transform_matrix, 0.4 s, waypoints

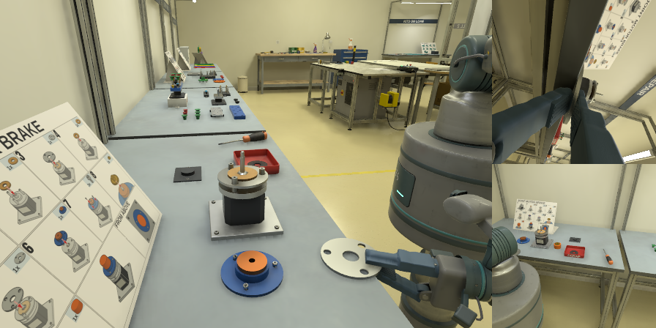R 297 342 6, 99 -12 0, 0 1 100, 5. Base. Camera 437 813 376, 18 -91 -38, -98 -19 0
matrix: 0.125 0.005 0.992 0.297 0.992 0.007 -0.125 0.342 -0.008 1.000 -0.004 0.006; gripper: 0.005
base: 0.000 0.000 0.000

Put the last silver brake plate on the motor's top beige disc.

matrix: 0.125 0.003 0.992 0.298 0.992 0.008 -0.125 0.341 -0.008 1.000 -0.002 0.020; gripper: 0.000
